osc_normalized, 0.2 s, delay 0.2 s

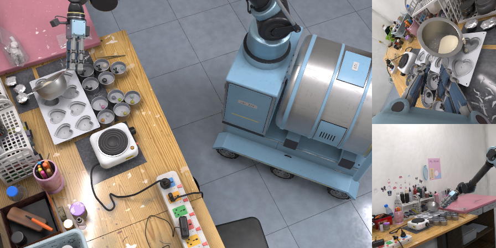R 850 512 110, -28 77 -57, 62 -31 -72, 28. Camera 92 1359 1554, 18 -47 -87, -92 -38 2

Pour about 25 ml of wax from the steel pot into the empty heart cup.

[0.004, -0.001, -0.001, 0.026, 0.030, 0.000, 1.00]
